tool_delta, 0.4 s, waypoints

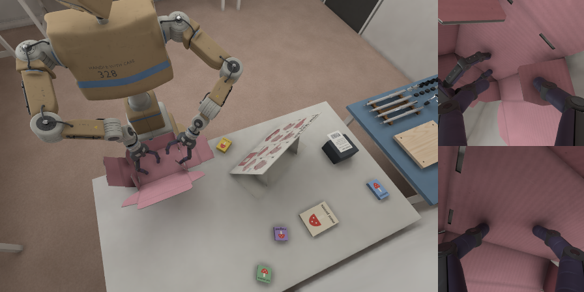R -314 1004 431, 33 91 -25, 62 0 78, 60, tips 0 -38 146, 0 38 146. L -192 943 458, -56 74 -37, 81 39 -44, 61, tips 0 39 146, 0 -38 147. Base. Camera 1023, 2 88 48, 100 -2 0

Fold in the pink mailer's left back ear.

R504499508500501500499t500502500i500500501 L475507547496497494498t500498500i500500500 B500500500
